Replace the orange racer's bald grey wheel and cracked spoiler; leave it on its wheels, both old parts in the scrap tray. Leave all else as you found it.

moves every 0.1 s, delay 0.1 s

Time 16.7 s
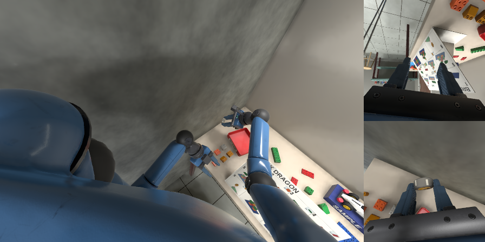C557 R566685370453579539537478590037e571638270 L541679295561570463565482574056e452654259

R502500499500500499500
R507502498500499494500
R512504496500497487500
R520507493500494478500
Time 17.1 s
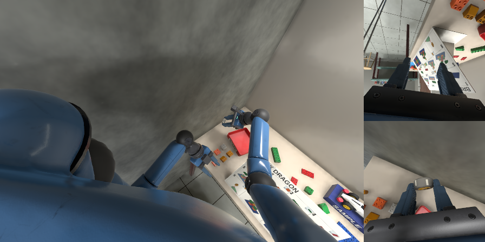C557 R568686370457582538534475591037e570638270 L540679296561570463565482574056e452654259

R527509490500493472500
R529509489499492470500
R530508489497492470500
R531507489496492470500
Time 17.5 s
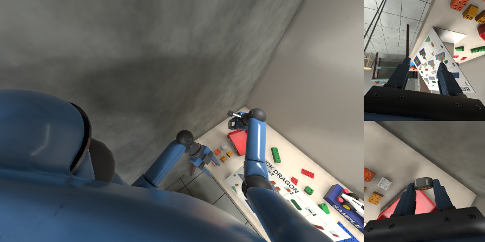C557 R579690366485592535515467593037e568640268 L541679296561570463565482574056e452654259

R530507490495491470500
R530507490493491470500
R530506489492492471500
R530506489491492471500
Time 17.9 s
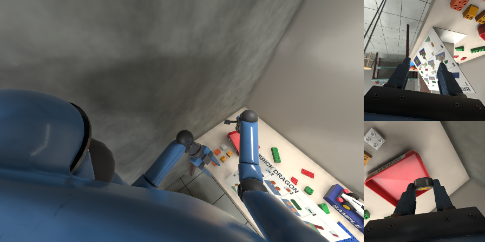C557 R592693361524593529487474596037e564642266 L540679296561570463565482574056e452654259

R528505489491493472500
R522503491492494477500
R516502494494496484500
R508501497497498491500
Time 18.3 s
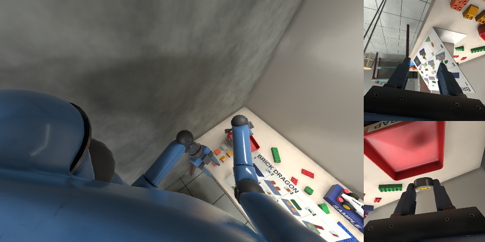C557 R604695357557579522470495595037e561643265 L541679296561570463565482574056e452654259

R502500499
hold
hold
hold
R500501500 L500500500
